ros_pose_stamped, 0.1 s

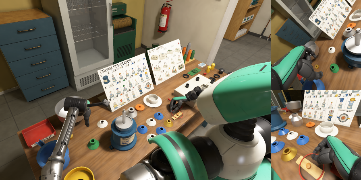R 550 -176 744, -37 53 -76, 82 58 0, 0, tips 16 38 124, 17 53 126, 6 43 72, -10 41 63, -21 39 58. L 459 394 980, 0 0 -100, -99 14 0, 36, tips 15 -11 125, 15 -82 125, 6 -43 74, -10 -40 66, -22 -39 60. Camera -80 401 1586, 70 -31 -64, -36 -93 6
right_pose: {position: {x: 0.5501, y: -0.1762, z: 0.7439}, orientation: {x: -0.432, y: -0.834, z: -0.160, w: 0.305}}
right_gripper: {position: 0.0000}
right_thumb: {thumb_x: 0.0158, thumb_y: 0.0383, thumb_z: 0.1242}
right_index: {index_x: 0.0166, index_y: 0.0529, index_z: 0.1256}
right_middle: {middle_x: 0.0061, middle_y: 0.0435, middle_z: 0.0716}
right_ring: {ring_x: -0.0096, ring_y: 0.0406, ring_z: 0.0631}
right_little: {little_x: -0.0210, little_y: 0.0390, little_z: 0.0577}
left_pose: {position: {x: 0.4594, y: 0.3942, z: 0.9805}, orientation: {x: 0.655, y: -0.755, z: 0.002, w: 0.000}}
left_gripper: {position: 0.0363}
left_thumb: {thumb_x: 0.0150, thumb_y: -0.0115, thumb_z: 0.1245}
left_index: {index_x: 0.0155, index_y: -0.0821, index_z: 0.1252}
left_middle: {middle_x: 0.0061, middle_y: -0.0435, middle_z: 0.0741}
left_ring: {ring_x: -0.0097, ring_y: -0.0400, ring_z: 0.0663}
left_little: {little_x: -0.0216, little_y: -0.0388, little_z: 0.0600}

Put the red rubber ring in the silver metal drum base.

right_pose: {position: {x: 0.5501, y: -0.1761, z: 0.7458}, orientation: {x: -0.432, y: -0.834, z: -0.160, w: 0.304}}
right_thumb: {thumb_x: 0.0151, thumb_y: 0.0429, thumb_z: 0.1227}
right_index: {index_x: 0.0175, index_y: 0.0479, index_z: 0.1239}
right_middle: {middle_x: 0.0060, middle_y: 0.0435, middle_z: 0.0698}
right_ring: {ring_x: -0.0096, ring_y: 0.0407, ring_z: 0.0613}
right_little: {little_x: -0.0205, little_y: 0.0390, little_z: 0.0565}
left_pose: {position: {x: 0.4595, y: 0.3941, z: 0.9804}, orientation: {x: 0.655, y: -0.755, z: 0.002, w: 0.000}}
left_gripper: {position: 0.0368}
left_thumb: {thumb_x: 0.0151, thumb_y: -0.0114, thumb_z: 0.1245}
left_index: {index_x: 0.0155, index_y: -0.0824, index_z: 0.1252}
left_middle: {middle_x: 0.0061, middle_y: -0.0435, middle_z: 0.0742}
left_ring: {ring_x: -0.0097, ring_y: -0.0400, ring_z: 0.0664}
left_little: {little_x: -0.0214, little_y: -0.0388, little_z: 0.0600}
